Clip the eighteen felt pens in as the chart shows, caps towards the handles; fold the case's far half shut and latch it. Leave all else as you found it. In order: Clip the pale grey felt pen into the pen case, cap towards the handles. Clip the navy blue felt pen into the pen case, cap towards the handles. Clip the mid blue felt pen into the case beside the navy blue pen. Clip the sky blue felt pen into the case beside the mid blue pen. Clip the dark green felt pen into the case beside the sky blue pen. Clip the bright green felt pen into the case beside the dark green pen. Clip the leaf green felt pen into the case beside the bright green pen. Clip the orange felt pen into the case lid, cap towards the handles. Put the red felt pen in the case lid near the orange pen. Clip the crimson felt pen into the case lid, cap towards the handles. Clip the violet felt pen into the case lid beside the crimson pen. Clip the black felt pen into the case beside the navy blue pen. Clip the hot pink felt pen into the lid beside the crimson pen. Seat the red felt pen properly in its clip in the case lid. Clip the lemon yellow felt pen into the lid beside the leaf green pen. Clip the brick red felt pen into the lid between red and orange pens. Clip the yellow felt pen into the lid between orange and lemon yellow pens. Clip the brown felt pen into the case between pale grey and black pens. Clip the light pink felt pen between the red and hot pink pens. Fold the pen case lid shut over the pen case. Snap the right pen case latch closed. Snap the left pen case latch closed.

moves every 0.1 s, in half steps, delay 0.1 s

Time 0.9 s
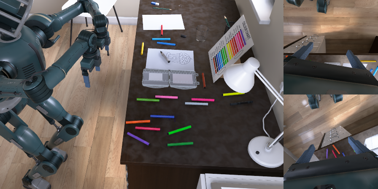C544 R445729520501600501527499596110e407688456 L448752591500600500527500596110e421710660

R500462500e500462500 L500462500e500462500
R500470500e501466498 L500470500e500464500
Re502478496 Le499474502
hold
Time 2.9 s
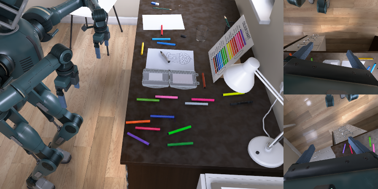C544 R427719471501600501527499596110e375684422 L448746591500600500527500596110e420703660

R487500464
R493500480
hold
hold
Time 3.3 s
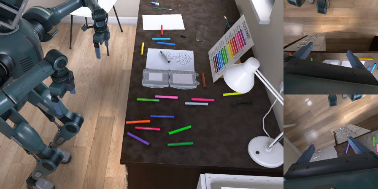C544 R426719467500600500527499596110e371686420 L448746591500600500527500596110e420703660

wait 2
B501500499
B506503495
B517508486
B531513476
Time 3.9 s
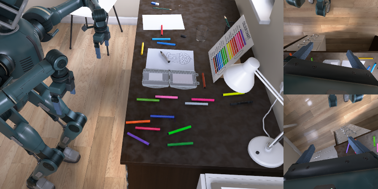C544 R427719467501600500528499596110e372686420 L450746590500600500528499596110e426703659

R504500500499500502500 L504502500 B543517467
R504502500 B550520460
B556522455
B558523454
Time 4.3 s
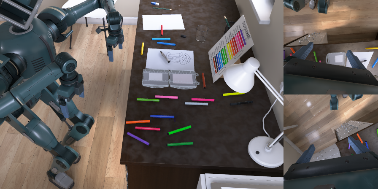C544 R440719459500600500539500592110e380685420 L478746579500600500540500592110e460703651

B558523455
B554521457
B547519462
B538516468
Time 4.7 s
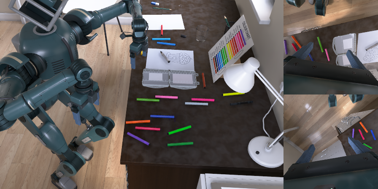C544 R453719450500600500551500586110e388685418 L506746564500600500551500586110e497703637

B527511478
R497498501 B515506488
hold
hold
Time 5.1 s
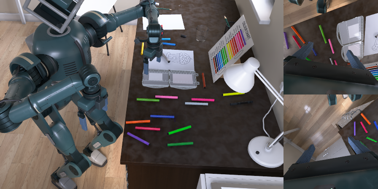C544 R458719446500600500555500584110e391685418 L516746557500600501555500584110e510703631

hold
hold
hold
hold
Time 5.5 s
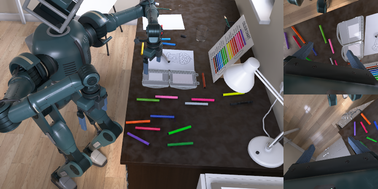C544 R457719446500600500554500584110e391685418 L515746558500600500555500584110e509703631

hold
L517510494497496497460
L538522485497490492460
L561532477494484489460
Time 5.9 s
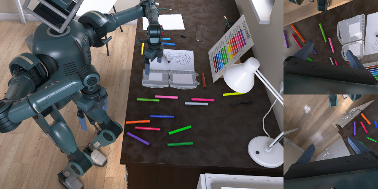C544 R457719446500600500555500584110e391685418 L519748556503600499552499586098e510703631

L579536472492478484460
L588540469490476481460
L588542469490476481460
L586544468493478480460
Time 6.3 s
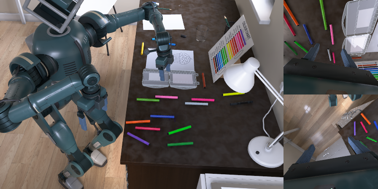C544 R457719446500600500555500584110e391685418 L536756550515599494537500593062e513706626

L586546470493478480465e517510468
L585548472493478480500
L582550473495478481500
L580554472495478481500
